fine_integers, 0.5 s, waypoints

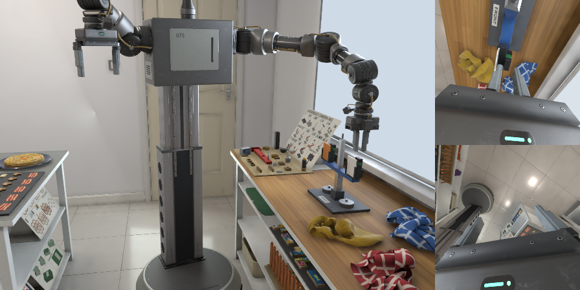R 460 -420 558, 0 0 -100, 48 -88 0, 110. L 599 490 263, 2 0 -100, 23 97 0, 23. Base. Camera 1603 -534 629, -89 38 -26, 40 92 0
45959,-41979,55799,30423,7770,-6,11000,59871,49002,26274,3689,31005,0,2339,0,0,0

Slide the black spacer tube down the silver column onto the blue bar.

45984,-41992,55758,30429,7771,-10,11000,59896,48976,27426,3689,31030,-23,2339,-1,8,-1
